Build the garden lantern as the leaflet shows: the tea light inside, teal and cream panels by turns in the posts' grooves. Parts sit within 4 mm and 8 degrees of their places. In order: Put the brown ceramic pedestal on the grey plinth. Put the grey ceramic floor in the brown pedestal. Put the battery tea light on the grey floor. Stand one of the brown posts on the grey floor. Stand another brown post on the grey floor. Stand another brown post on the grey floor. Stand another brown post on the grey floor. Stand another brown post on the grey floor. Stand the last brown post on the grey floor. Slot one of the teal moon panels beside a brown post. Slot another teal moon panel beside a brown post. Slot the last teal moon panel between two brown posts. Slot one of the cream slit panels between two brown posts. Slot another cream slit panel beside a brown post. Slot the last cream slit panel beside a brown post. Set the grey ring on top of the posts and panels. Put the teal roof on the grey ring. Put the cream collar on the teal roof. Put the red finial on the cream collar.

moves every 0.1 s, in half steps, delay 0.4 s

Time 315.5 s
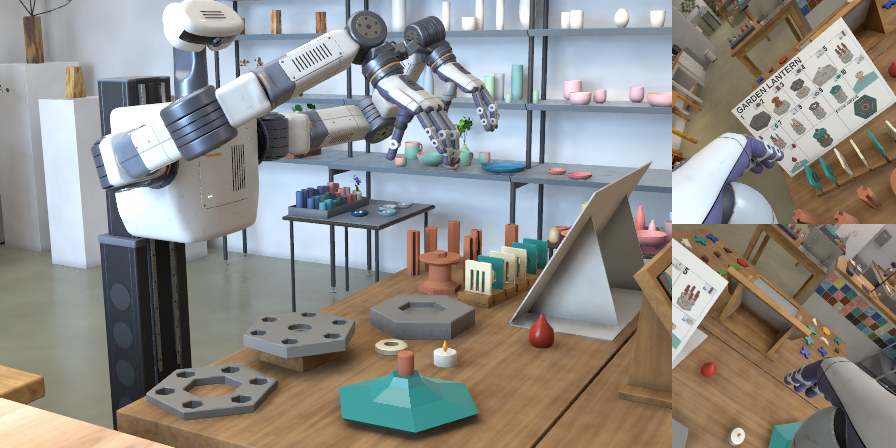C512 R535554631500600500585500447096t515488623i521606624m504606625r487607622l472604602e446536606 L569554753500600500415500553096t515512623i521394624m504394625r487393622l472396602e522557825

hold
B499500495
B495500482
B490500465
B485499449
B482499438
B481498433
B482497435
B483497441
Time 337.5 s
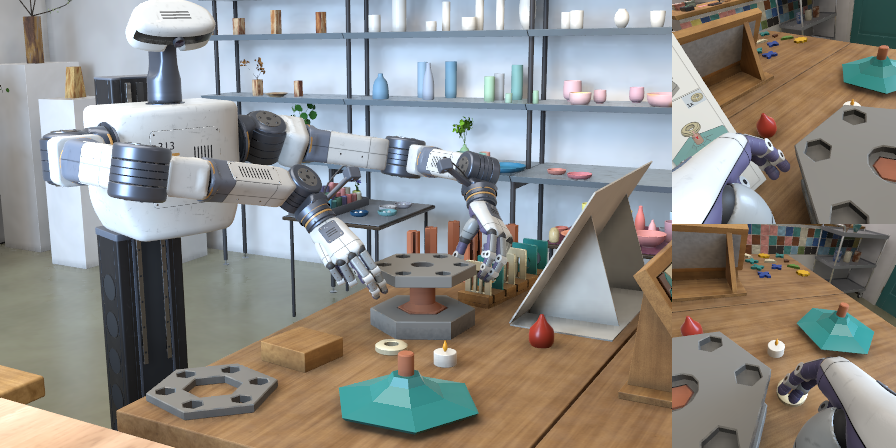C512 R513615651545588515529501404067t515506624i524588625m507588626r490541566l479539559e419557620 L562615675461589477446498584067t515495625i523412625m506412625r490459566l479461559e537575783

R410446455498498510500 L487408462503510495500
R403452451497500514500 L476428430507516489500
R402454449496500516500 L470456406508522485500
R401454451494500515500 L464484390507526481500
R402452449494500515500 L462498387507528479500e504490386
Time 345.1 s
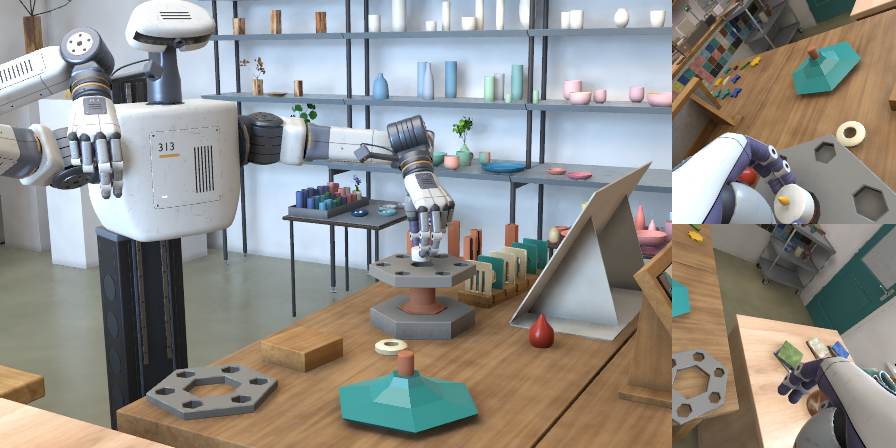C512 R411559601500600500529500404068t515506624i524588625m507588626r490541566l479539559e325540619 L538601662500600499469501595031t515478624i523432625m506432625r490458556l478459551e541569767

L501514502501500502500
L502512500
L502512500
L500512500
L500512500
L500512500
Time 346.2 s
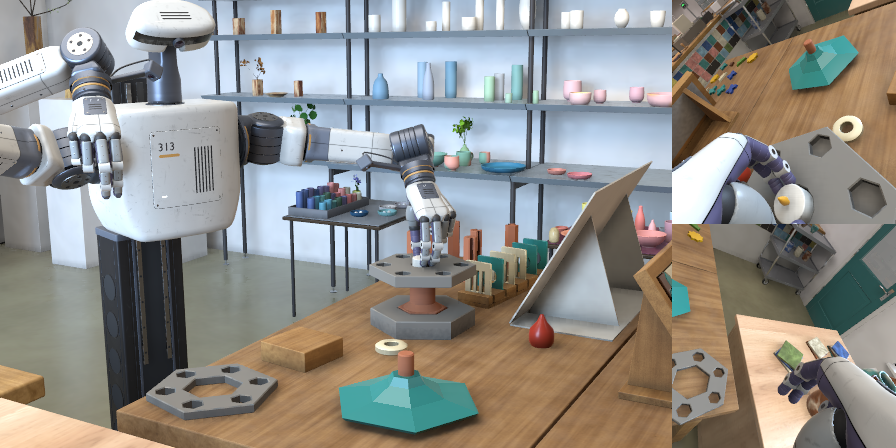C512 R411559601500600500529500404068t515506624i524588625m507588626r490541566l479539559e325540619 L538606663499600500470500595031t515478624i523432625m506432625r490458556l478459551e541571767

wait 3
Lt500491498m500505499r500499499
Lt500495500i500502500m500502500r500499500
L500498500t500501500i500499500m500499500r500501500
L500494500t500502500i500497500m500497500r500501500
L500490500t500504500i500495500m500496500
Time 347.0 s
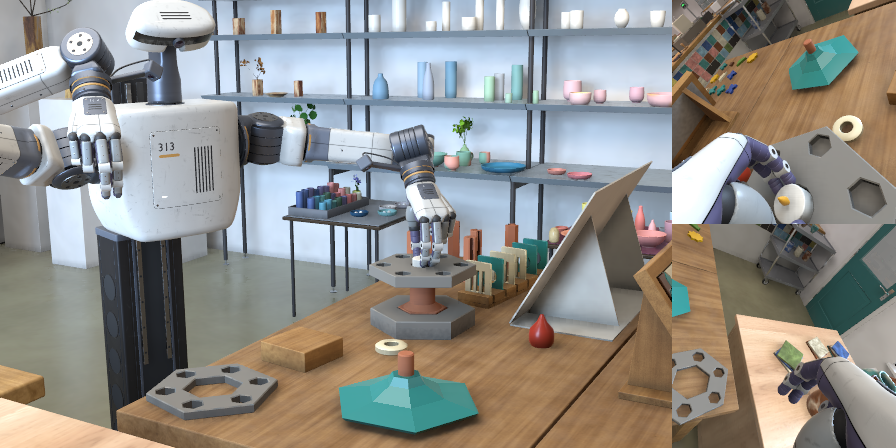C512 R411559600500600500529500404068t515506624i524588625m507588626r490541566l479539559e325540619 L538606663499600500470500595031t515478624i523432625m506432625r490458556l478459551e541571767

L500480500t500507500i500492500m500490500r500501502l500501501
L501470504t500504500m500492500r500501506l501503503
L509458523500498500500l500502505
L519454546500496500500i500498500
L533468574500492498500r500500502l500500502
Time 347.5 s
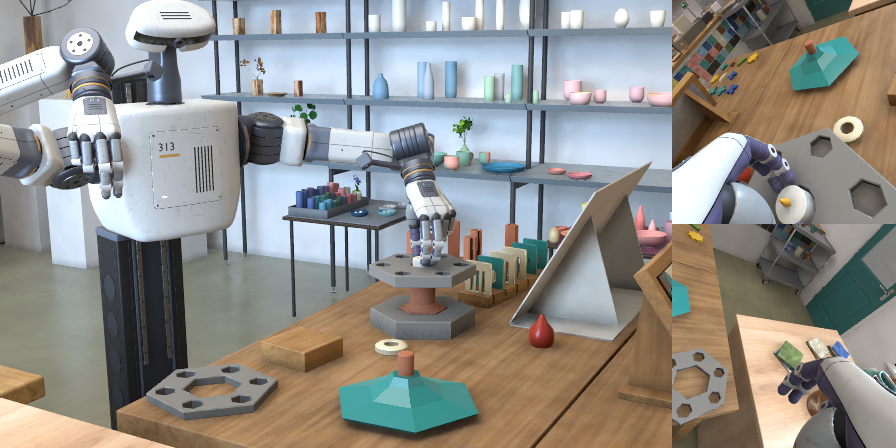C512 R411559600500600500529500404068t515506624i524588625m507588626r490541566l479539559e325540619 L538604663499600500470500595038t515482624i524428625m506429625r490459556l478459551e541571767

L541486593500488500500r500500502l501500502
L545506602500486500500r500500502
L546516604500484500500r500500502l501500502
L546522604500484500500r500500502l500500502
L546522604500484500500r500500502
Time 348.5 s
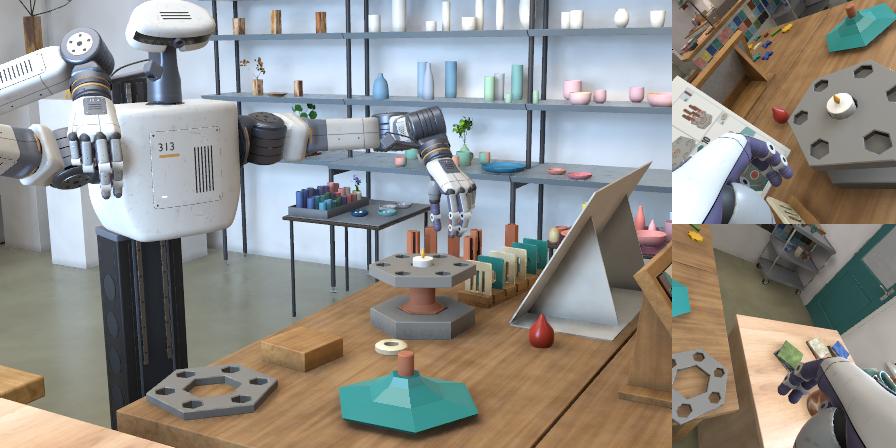C512 R411559600500600500529500404068t515506624i524588625m507588626r490541566l479539559e325540619 L554600699500600499454501589048t515485624i524422625m507422625r490460566l478461559e531562800

L538518586500488500500
L534514572500492500500
L526512560500494500500
L519510546
L515506532
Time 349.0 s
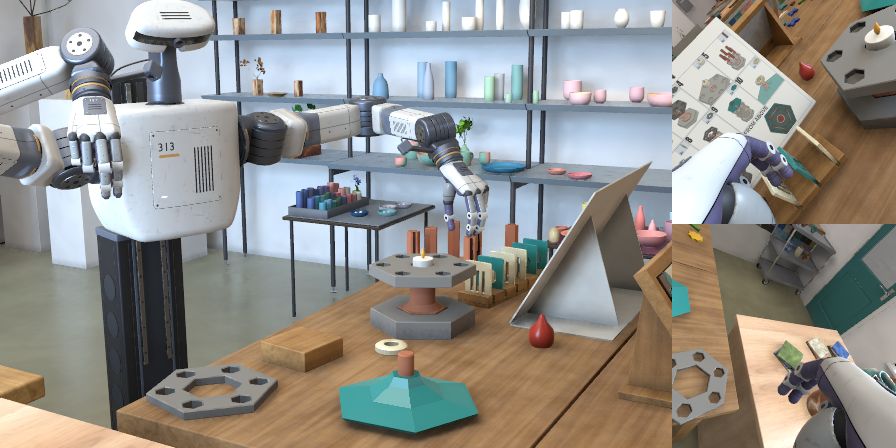C512 R411559601500600500529500404068t515506624i524588625m507588626r490541566l479539559e325540619 L565605724500600499442500581048t515485624i524422625m507422625r490460566l478461559e518554818

L508504516
hold
L500500500
hold
hold
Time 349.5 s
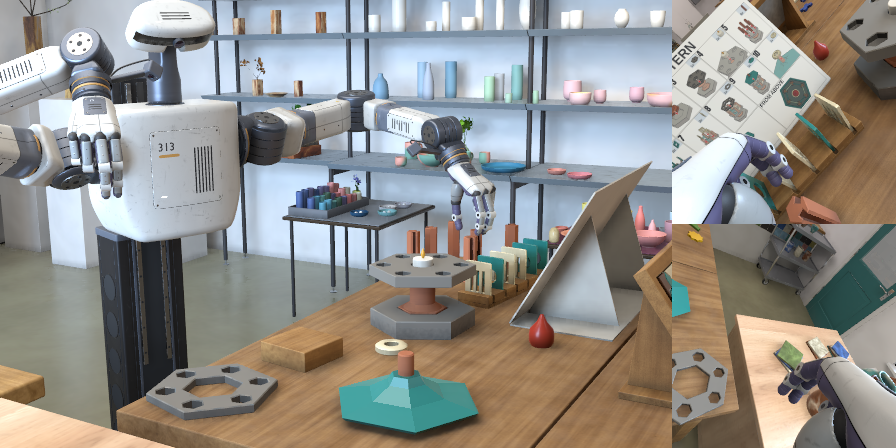C512 R411559601500600500529500404068t515506624i524588625m507588626r490541566l479539559e325540619 L570608736500600499439501579048t515485624i524422625m506422625r490460566l478461559e511551824

L500512500502498500500t500495500i500505500m500505500
L500524498
L499532498502498500500t500495500i500505500m500505500
L498532500t500496500i500505500m500505500
L498526500t500496500i500505500m500505500
L500518500t500496500i500505500m500505500
Lt500496500i500505500m500505500
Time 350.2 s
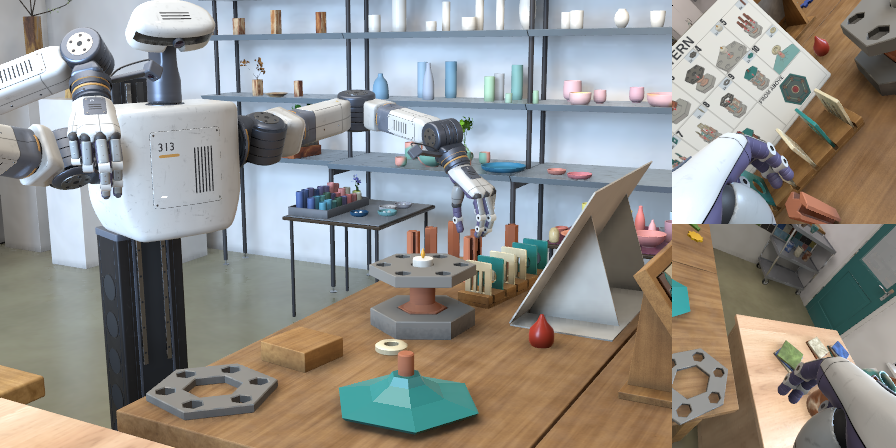C512 R411559601500600500529500404068t515506624i524588625m507588626r490541566l479539559e325540619 L570610736500600500438500579041t515482624i524425625m506425625r490460566l478461559e511551824

Lt500496500i500505500m500505500
Lt500495500i500505500m500505500
Lt500495500i500505500m500505500
Lt499500500i500505500m500501500
Li500505500
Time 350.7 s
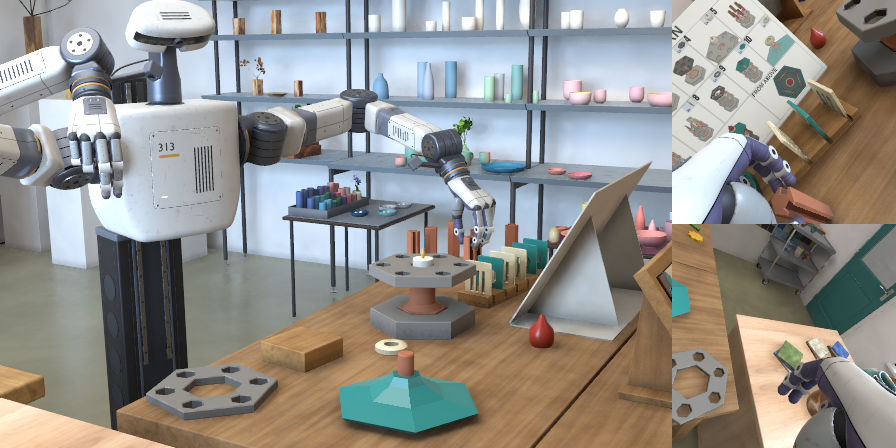C512 R411559601500600500529500404068t515506624i524588625m507588626r490541566l479539559e325540619 L570615736500600500438500578028t515476625i524433625m506432625r490460566l478461559e512551823

Lt500494498i500501499m500503498
Lt501486497i499503499m500506498r500500498l501499498
Lt502485497r500500497
Lt502487497i499504498m499506498l501500497
Lt501489497i499505498r500500497l501500498
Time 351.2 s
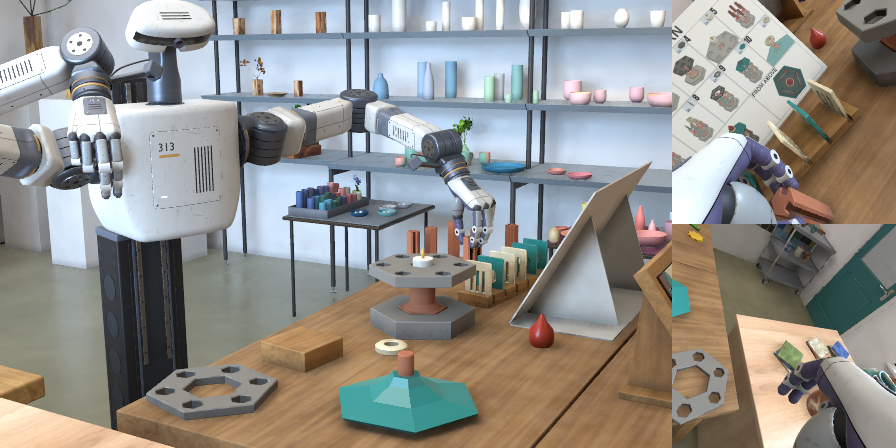C512 R411559600500600500529500404068t515506624i524588625m507588626r490541566l479539559e325540619 L570615736500600500438500578023t515476625i524439626m507436626r490460566l478461559e512551823

L500494498m499507497r500500497l500500498
L499480496500498498500r500500497l500500498
L492464482500496498500
L484450463500494500500r500500497l500499498
L477440443500490500500
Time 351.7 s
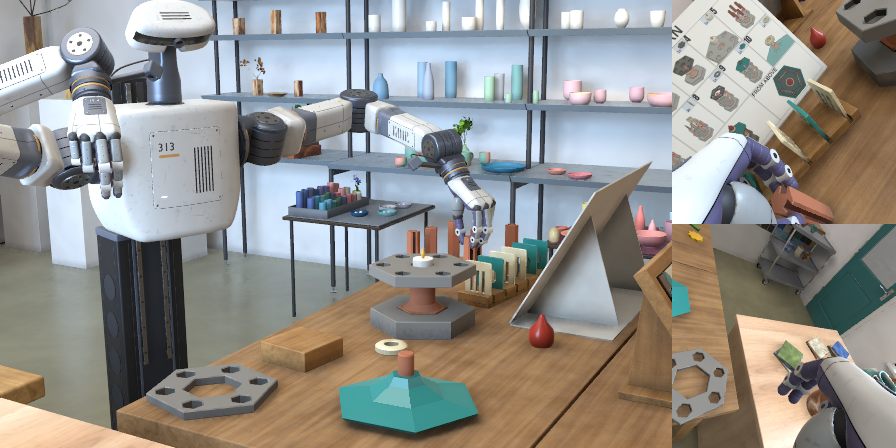C512 R411559600500600500529500404068t515506624i524588625m507588626r490541566l479539559e325540619 L570615736500600500438500578020t515472624i524438625m506436626r490460563l479461556e512551823

L473434425500486500500t501487497i499506498m500508497r500499497l500499498
L467432416500482500500t501485496i499507498l500499498
L465434411498482500500m500509497
L465436411498480500500r499499499
L465440409498480500500l500499499
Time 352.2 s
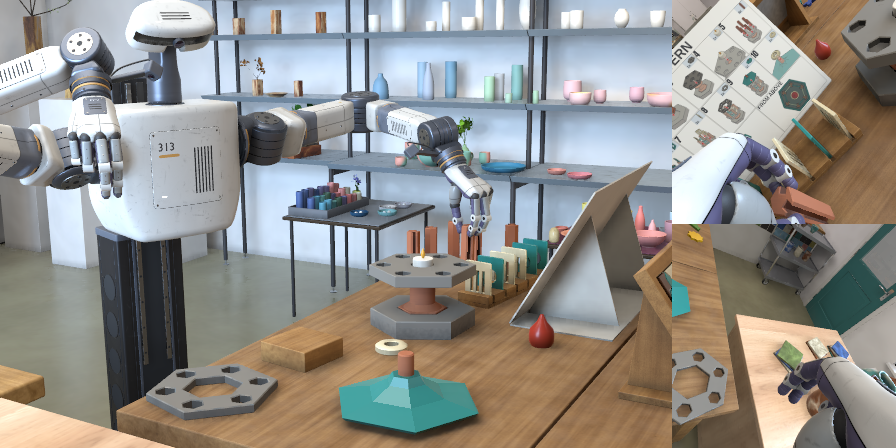C512 R411559601500600500529500404068t515506624i524588625m507588626r490541566l479539559e325540619 L568606730500600501435500576020t515473624i524438625m506436625r490460559l479460553e514552821

L464444404500480500500r500499499e568530391
L462452404500480500500e563520382
L462462406500482500500
L464474413500484498500
L470486422500488498500
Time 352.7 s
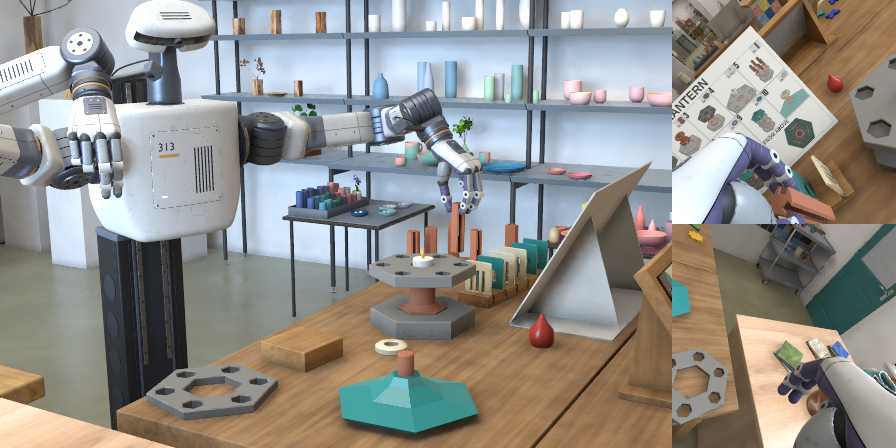C512 R411559601500600500529500404068t515506624i524588625m507588626r490541566l479539559e325540619 L559590708501600499423501564019t515472624i524439625m506437626r490458557l478458551e529560805

L475502436500490500500
L482512450
L486512466
L491508479
hold
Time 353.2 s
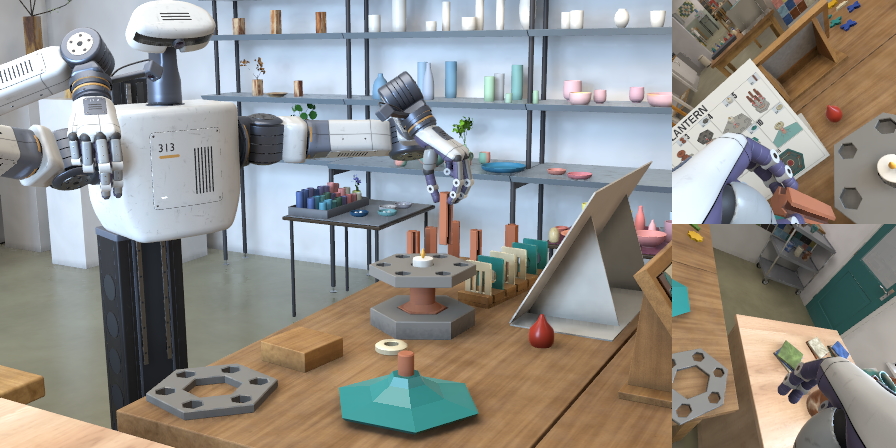C512 R411559600500600500529500404068t515506624i524588625m507588626r490541566l479539559e325540619 L551582686501600500415501552019t515472624i524439625m506437626r490458556l478458551e540564777

hold
hold
L500500500500498498500
L500502498502496499500
L499506498505496497500
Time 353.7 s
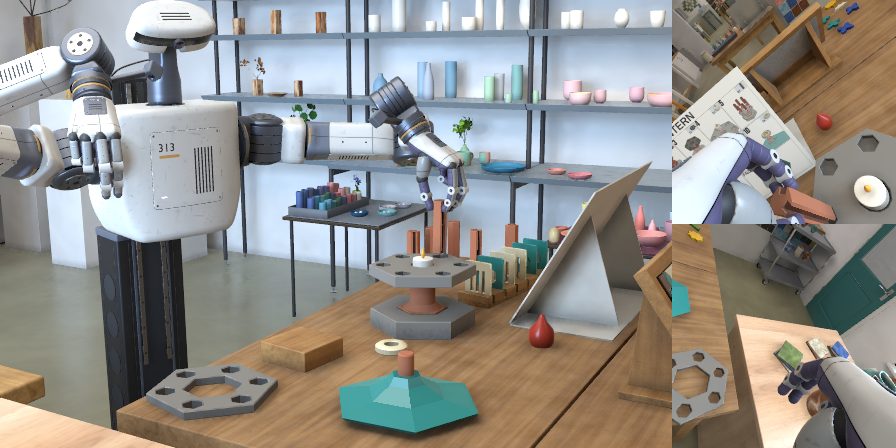C512 R411559600500600500529500404068t515506624i524588625m507588626r490541566l479539559e325540619 L548584678501600500413501550019t515472624i524439625m506437626r490458556l478458551e542565767

L499510498
L498512500
L500512500
L502512500
L500510500
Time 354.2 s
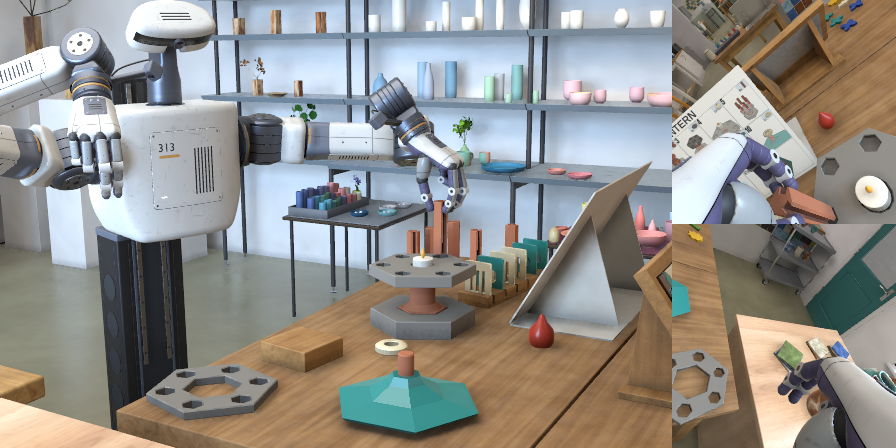C512 R411559600500600500529500404068t515506624i524588625m507588626r490541566l479539559e325540619 L548585678502600501412501548019t515472624i524439625m506437626r490458556l478458551e542565766

L500510500
L500508500
hold
hold
hold
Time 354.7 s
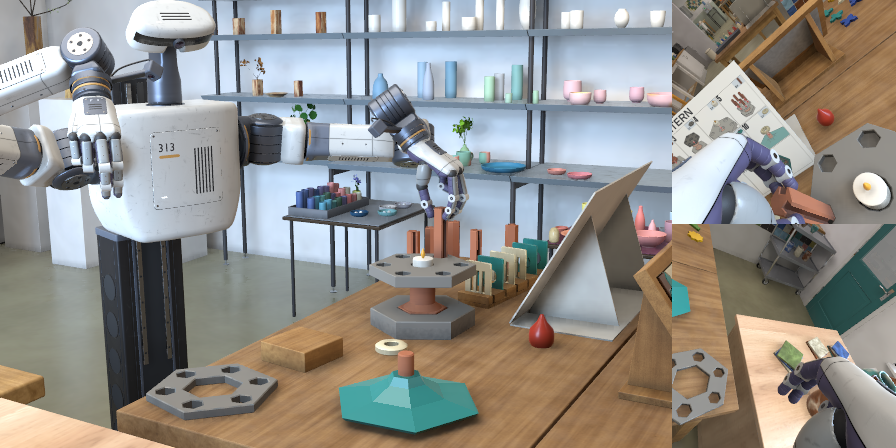C512 R411559601500600500529500404068t515506624i524588625m507588626r490541566l479539559e325540619 L548588678503600502412501548019t515472624i524439625m506437626r490458556l478458551e542566766

Lt501489498i499504499m500506498r500499500
L500500500t500497500i500501500m500502500r500499500
L500498500t500501500i500499500m500499500r500501500
L500492500t500503500i500497500m500497500r500501500
L500480500t500505500i500493500m500493500
L500464502t500511499i500486500m500487499r500501502l500501501
L500444510500502500500t500507499i500489500m500490499r500501506l500502503
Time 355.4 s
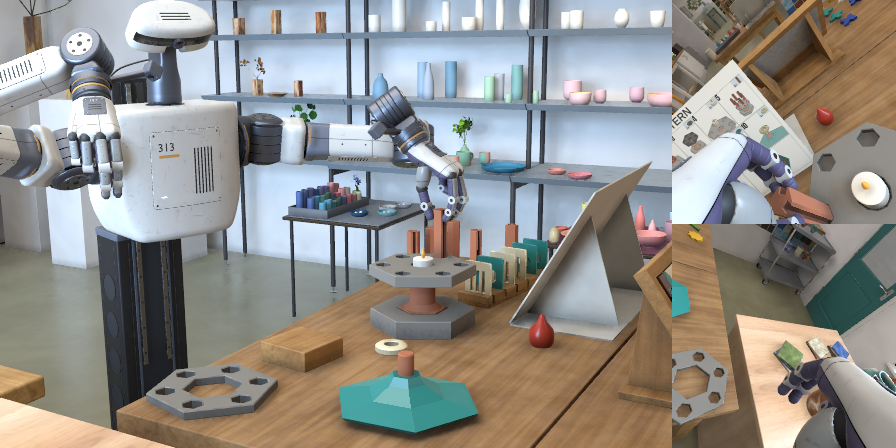C512 R411559601500600500529500404068t515506624i524588625m507588626r490541566l479539559e325540619 L548588678503600502412502548020t515473625i524439625m506436626r490457556l478458551e542566767

L498432526500506500500t500503500m500495500r500501505l501502506
L495454563500512500500l501501504
L490494597500516500500m500501500r500500502l501502503
L490526615500520502500r500500502l501501503e464492654
L490544615500522502500
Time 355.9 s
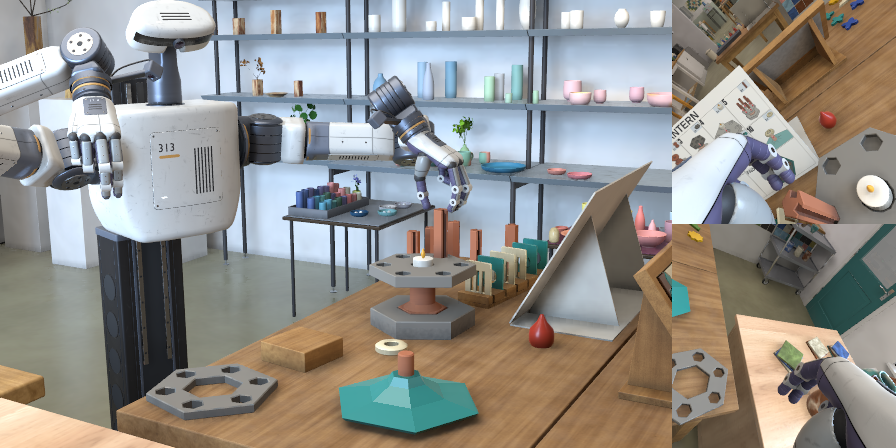C512 R411559600500600500529500404068t515506624i524588625m507588626r490541566l479539559e325540619 L548582678503600502413501549042t515483624i524426625m506424625r491459558l478459552e542564766

L491552611500524502500r499500502l500500502
L490556607500524502500r499500502
L490554607500524502500r500500502l500500501
L489554609500522502500r500500502
L491554609499522504500e374458609
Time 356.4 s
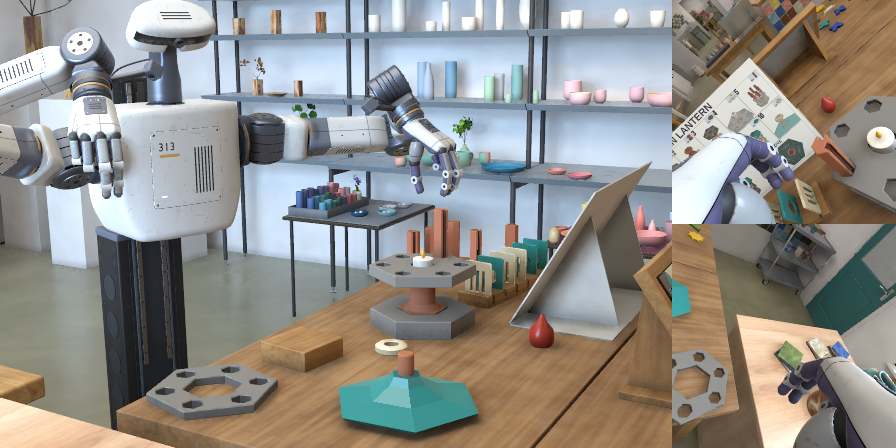C512 R411559601500600500529500404068t515506624i524588625m507588626r490541566l479539559e325540619 L546581700503600501420501560042t515482625i524424625m506424625r491460563l479461558e535561792

L492554607499522504500e374466590
L492552599500520502500e386474568
L493548593500518500500e399482551
L493540579500514500500e419492535
L496532565500508500500
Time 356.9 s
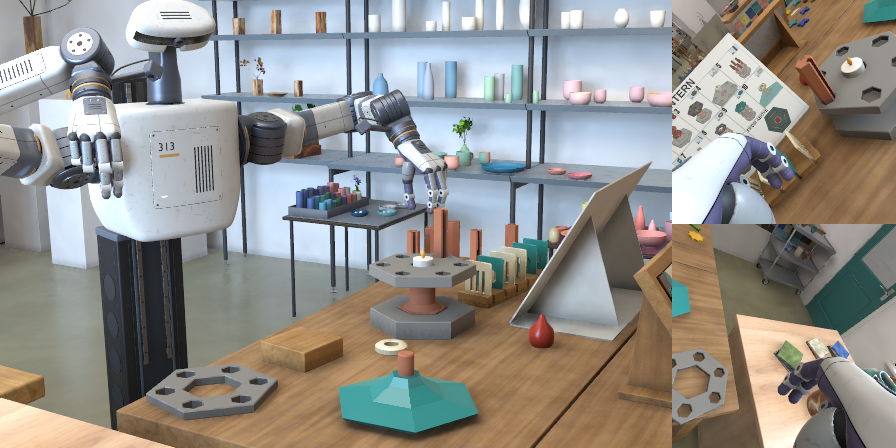C512 R411559601500600500529500404068t515506624i524588625m507588626r490541566l479539559e325540619 L543594727501600501434500575042t515482625i524424625m506424625r490460566l479461559e508551826

L497524547500506500500
L498518534
L498510518
hold
hold
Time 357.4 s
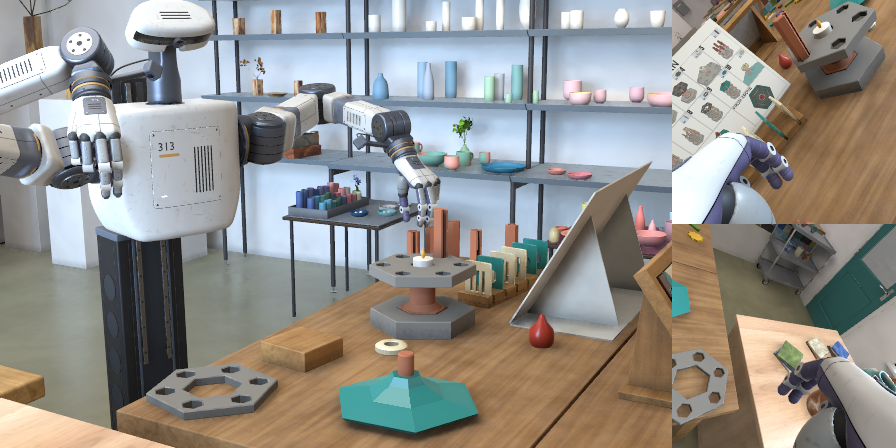C512 R411559601500600500529500404068t515506624i524588625m507588626r490541566l479539559e325540619 L541605748500600500445500583042t515482625i524424625m506424625r490460566l479461560e485547838

hold
L500512500t500494500i500505500m500505500
L502526500501500502500
L502532500m500505500
L502530500t500495500i500505500m500505500
L500524500t500495500m500505500
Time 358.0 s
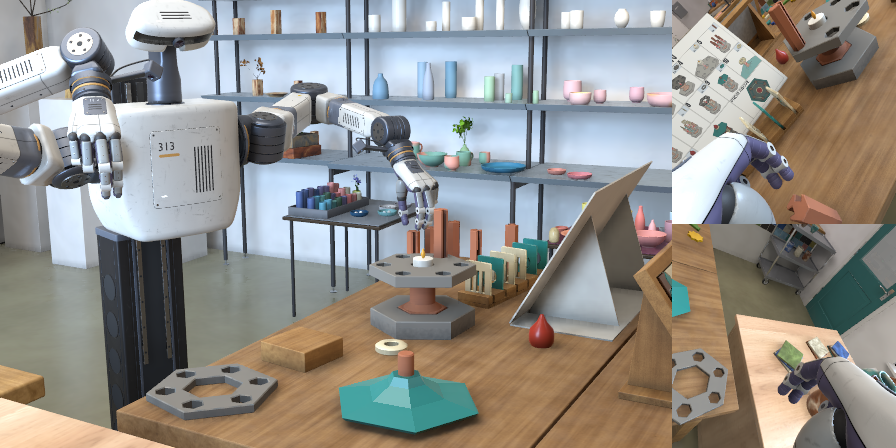C512 R411559600500600500529500404068t515506624i524588625m507588626r490541566l479539559e325540619 L541608753500600500446500584042t515482625i524424625m506424625r490460566l479461560e481547839

L500518500t500495500i500505500m500505500
Lt500495500i500505500m500505500
Lt500500499i500505500m501500500
Li500505500m500499500
Li500505500
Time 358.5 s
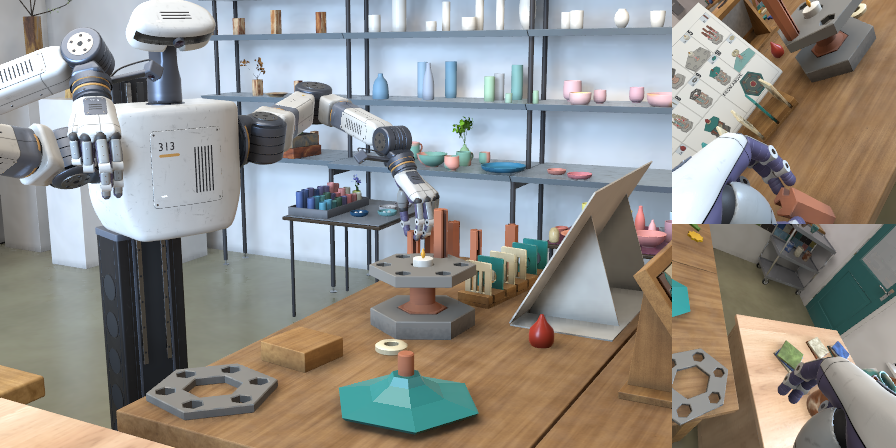C512 R411559600500600500529500404068t515506624i524588625m507588626r490541566l479539559e325540619 L541614753499600500446499584027t515474625i524432625m506432625r490460566l479461560e483547839

Lt500499500i500506500
Lt500495499i500501499m500503499r500500499
Lt501489498i499502498m500505498r500500497l500499498
Lt502484496i499504498m500507498l501500497
Lt502487497i499506498r500500497l501500497
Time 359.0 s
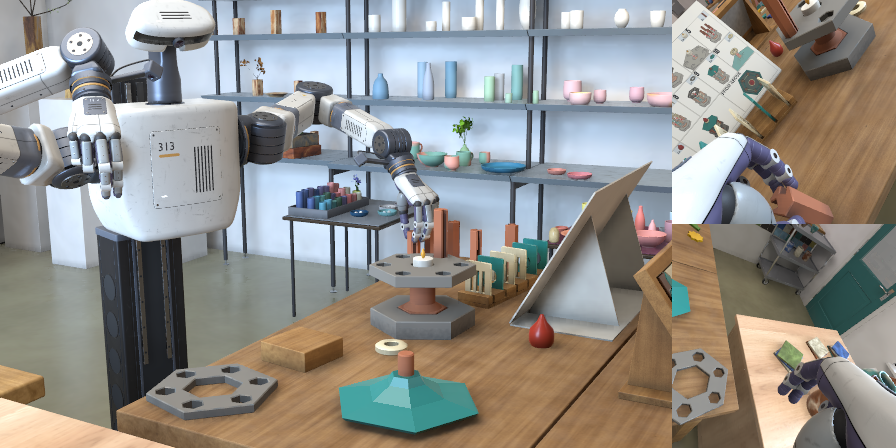C512 R411559600500600500529500404068t515506624i524588625m507588626r490541566l479539559e325540619 L541615753499600500446499584024t515475624i524438626m506434626r490460566l479461560e483547839

L499492498t501491498m500505499r500500497l501500497
L499480496t501492498i499505498r500500497
L497468481500502500500i499505499r500500497l500500498
L494458457500506500500i499504499r500500497l500500498
L488452431500512500500e552514482
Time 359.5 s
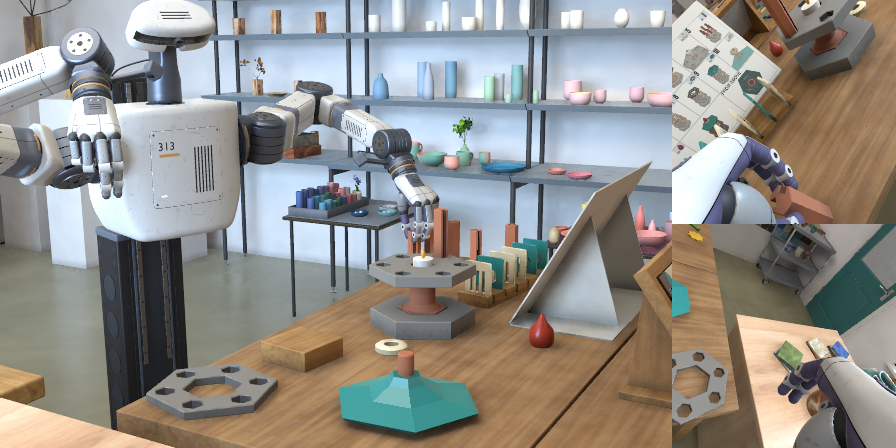C512 R411559601500600500529500404068t515506624i524588625m507588626r490541566l479539559e325540619 L541615753499600500446499584019t515471624i524438625m506435625r490460563l479461557e483547839

L486448414500516500500t501489497i499505498m500505497r500499497l500499498
L485448403500520500500t502487497i499506498m500506497
L484448399500524500500
L484448399498524500500t502486497i499507498m499507498r500499499l500499499
L484448399498524500500
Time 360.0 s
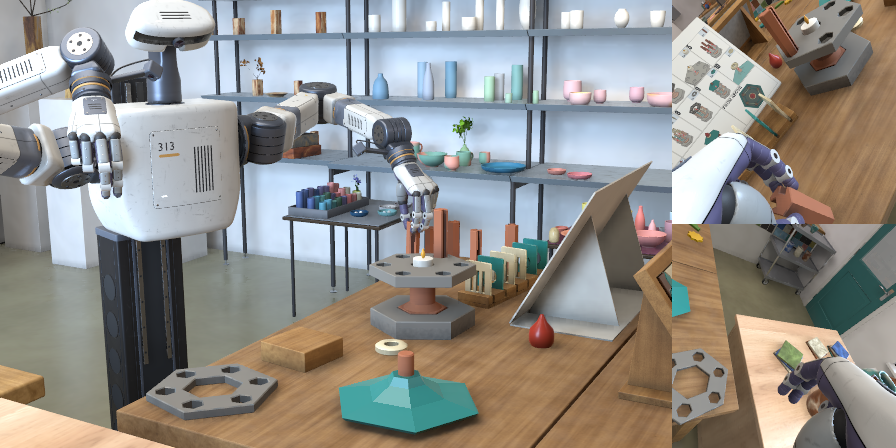C512 R411559601500600500529500404068t515506624i524588625m507588626r490541566l479539559e325540619 L540608745499600501450499586020t515472624i524439625m506435625r490460559l479461553e488548837

L484448399498524500500
L484450399500524500500i498507498r499499499l500499499
L484452399500524500500
L484452399500524500500
L483460401498522500500
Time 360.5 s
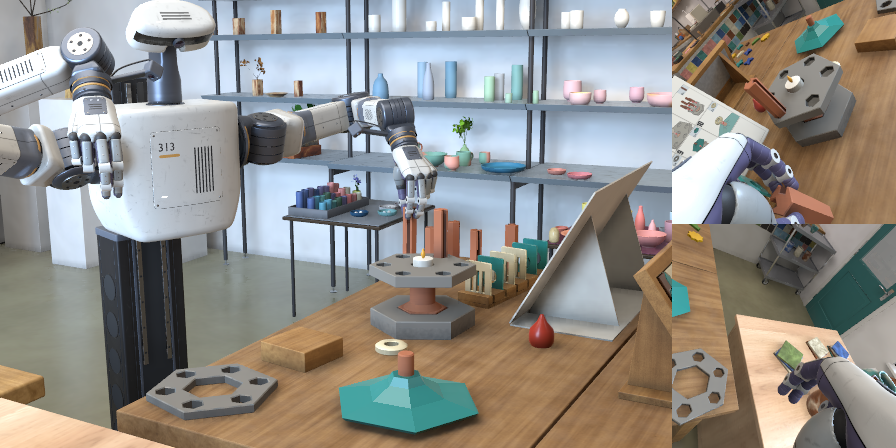C512 R411559601500600500529500404068t515506624i524588625m507588626r490541566l479539559e325540619 L536595721500600500467500594019t515471624i524439625m506436625r490459557l478459551e511553824

L485476410498518500500e552514400
L487492420498514500500e537506417
L490504434500510500500
L490510448500506500500
L493510461
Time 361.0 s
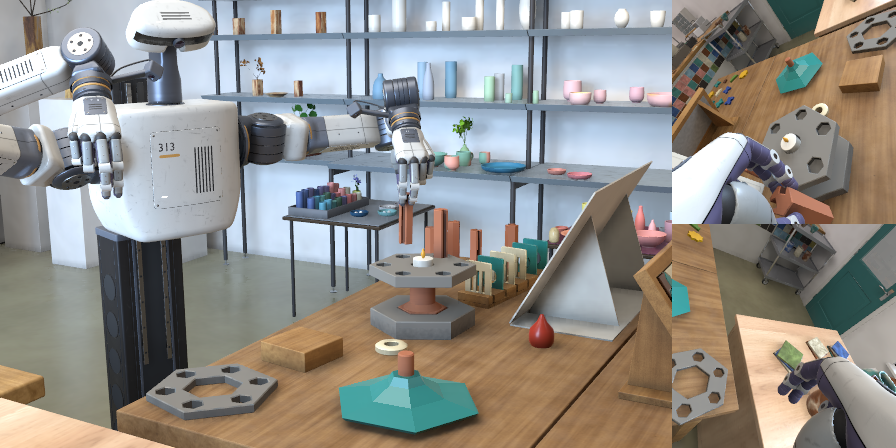C512 R411559600500600500529500404068t515506624i524588625m507588626r490541566l479539559e325540619 L532583696500600500487500599019t515471624i524439625m506436625r490458556l478458551e533561798

L497508479498502500500
L498504491
hold
hold
hold
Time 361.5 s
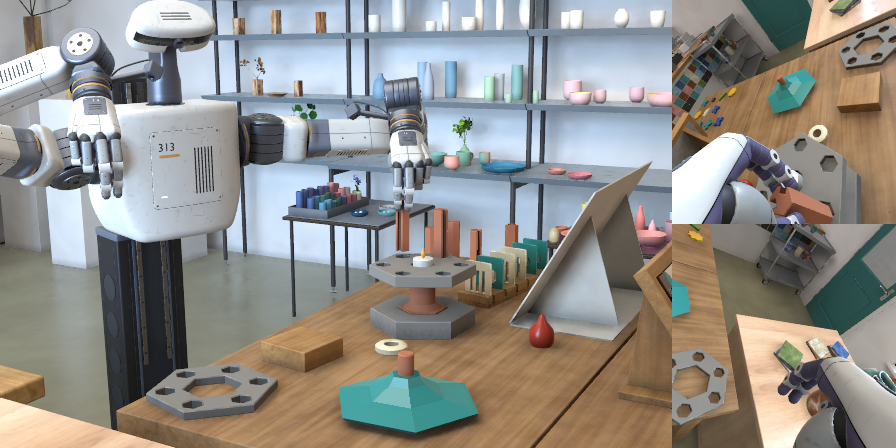C512 R411559600500600500529500404068t515506624i524588625m507588626r490541566l479539559e325540619 L529583680500600500495500600019t515471624i524439625m506436625r490458556l478458551e539563781

Lt501487496r500499500
L501504502502498499500
L501508502
L500512502
L500512500
L500512500
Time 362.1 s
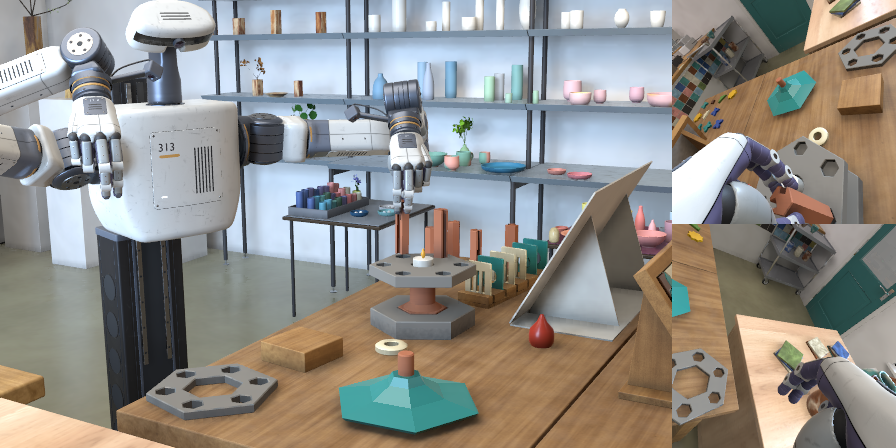C512 R411559600500600500529500404068t515506624i524588625m507588626r490541566l479539559e325540619 L529584679500600499495501600019t515471624i524439625m506436625r490457556l478458551e539563780

L500510500
L500514500
L500512500
hold
hold
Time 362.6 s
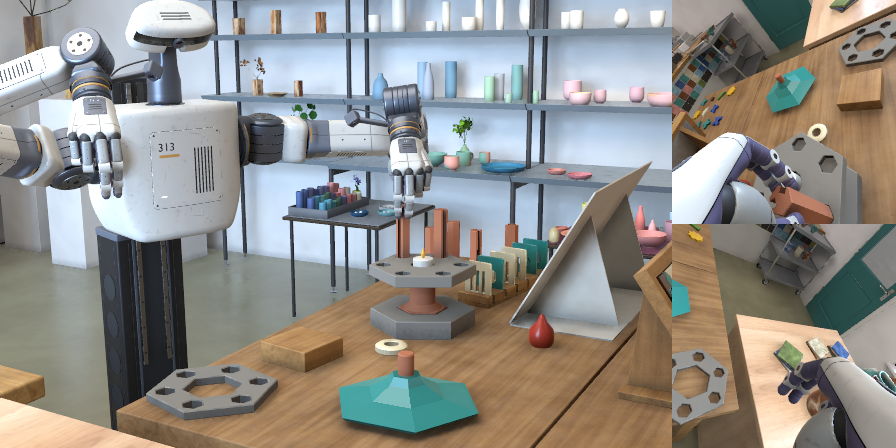C512 R411559600500600500529500404068t515506624i524588625m507588626r490541566l479539559e325540619 L529587679501600500495500600019t515471624i524439625m506436625r490457556l478458551e539564781

L500502500
hold
Lt501487496i499506498
Lt500494499i500503499m500503499
Lt500501500i500499500m500499500
L500498500t500502500i500497500m500498500
L500494500t500504500i500495500m500496500
L500484500t500511500i500486500m500489500r500501502l500501502
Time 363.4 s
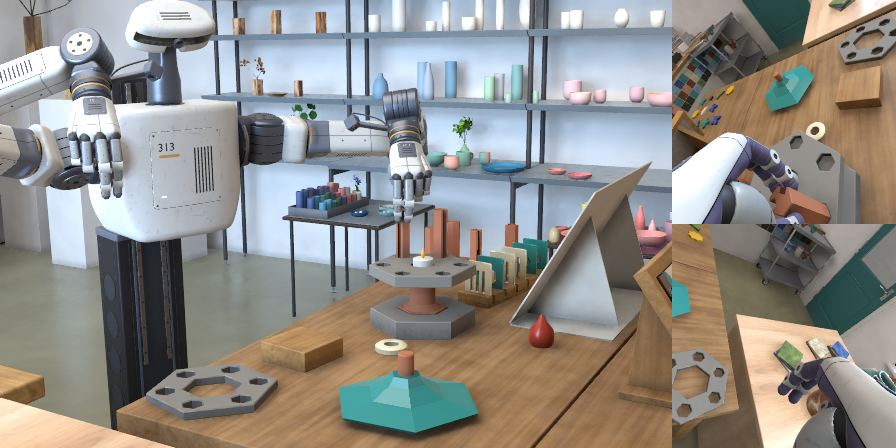C512 R411559601500600500529500404068t515506624i524588625m507588626r490541566l479539559e325540619 L529589679501600500495500600019t515472624i524439625m506436625r490457556l478458551e539564781

L500472500t500508500i500487500r500501504l500501503
L503452505i500491500m500494500r500503505l501502506
L509432513500502500500i500498500r500501506l501501504
L524438537500504500500r500500504
L543470568500506500500r500499503l500500502
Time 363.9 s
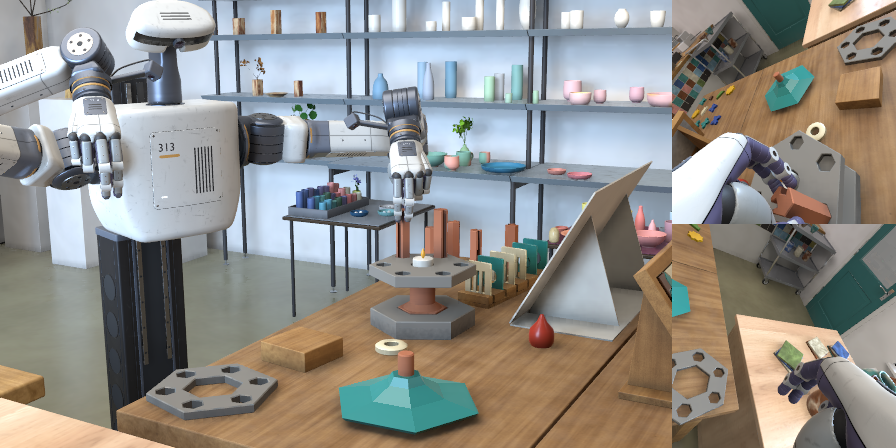C512 R411559600500600500529500404068t515506624i524588625m507588626r490541566l479539559e325540619 L529587679500600500495500600030t514477624i524433625m506431625r490457556l478458551e539564781

L560506591500506500500r500500502
L562530598500508502500r500500502l500500502
L561542596500508502500
L561548594500508500500r500501501
L559550593500508500500r500501501l501501501
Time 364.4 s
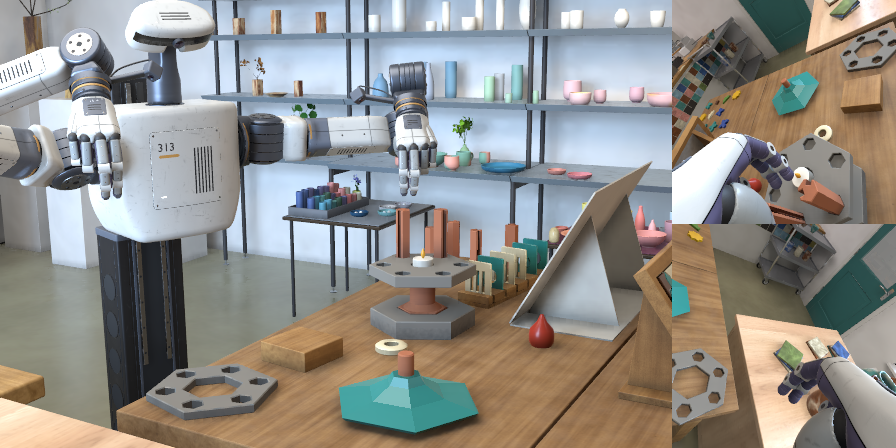C512 R411559600500600501529501404068t515506624i524588625m507588626r490541566l479539559e325540619 L534575686501600500497500600043t514482624i524424625m506424625r490459563l478460557e538561785

L559550593500508500500
L559550593500508500500
L559550593502510500500
L560548591502510500500
L560548591500510500500
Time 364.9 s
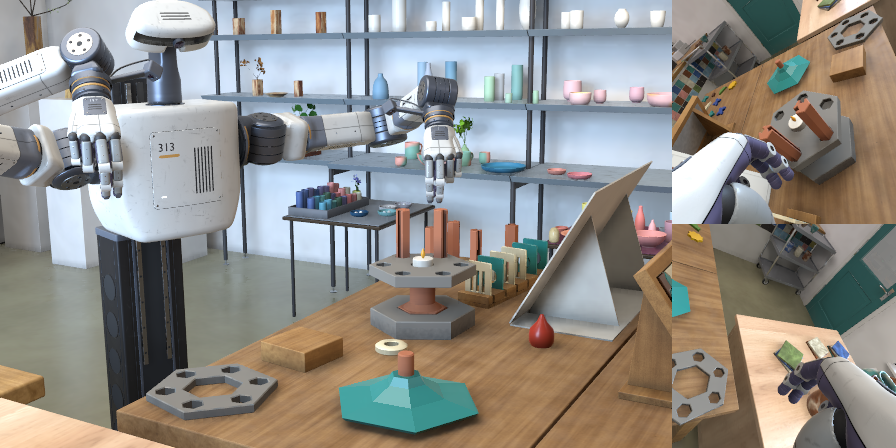C512 R411559600500600501529500404068t515506624i524588625m507588626r490541566l479539559e325540619 L549585710500600500504500600043t514482624i524425625m506424625r490460566l478460559e526559808

L556546588500508500500e483500518
L553544583500506498500
L546538571500504498500
L538532561502504500500
L530526547
